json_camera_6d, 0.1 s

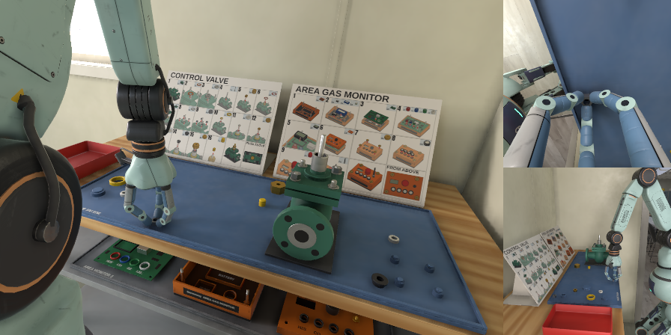R -205 108 596, -7 91 41, 87 -14 47, 12, tips 0 -14 146, 11 7 146, -13 7 146. Base. Camera 1238, 6 -91 -41
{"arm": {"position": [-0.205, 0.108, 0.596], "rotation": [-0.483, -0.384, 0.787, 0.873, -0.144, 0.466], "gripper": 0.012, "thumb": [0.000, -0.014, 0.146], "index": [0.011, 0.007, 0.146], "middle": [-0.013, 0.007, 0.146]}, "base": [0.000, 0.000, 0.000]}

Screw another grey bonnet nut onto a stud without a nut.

{"arm": {"position": [-0.205, 0.105, 0.595], "rotation": [-0.483, -0.384, 0.787, 0.873, -0.144, 0.466], "gripper": 0.000, "thumb": [0.000, -0.002, 0.140], "index": [-0.003, -0.002, 0.137], "middle": [0.003, -0.001, 0.137]}, "base": [0.000, 0.000, 0.000]}
